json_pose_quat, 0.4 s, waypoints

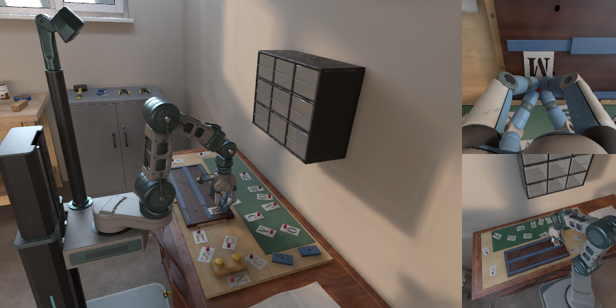R 475 -31 49, 0 0 -100, 71 70 0, 6, tips 0 -13 157, 13 0 157, 0 12 158, -13 0 157. Base. Camera 91 -989 775, 36 83 -43, 93 -37 4
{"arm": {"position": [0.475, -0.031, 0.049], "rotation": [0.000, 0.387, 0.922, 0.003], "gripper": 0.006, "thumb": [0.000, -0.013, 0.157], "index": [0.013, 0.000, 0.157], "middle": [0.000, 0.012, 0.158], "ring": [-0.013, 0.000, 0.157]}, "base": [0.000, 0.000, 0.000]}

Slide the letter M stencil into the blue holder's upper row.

{"arm": {"position": [0.475, -0.011, 0.048], "rotation": [0.002, 0.386, 0.922, 0.003], "gripper": 0.000, "thumb": [0.000, -0.009, 0.155], "index": [0.006, 0.000, 0.154], "middle": [0.000, 0.004, 0.154], "ring": [-0.006, 0.000, 0.154]}}
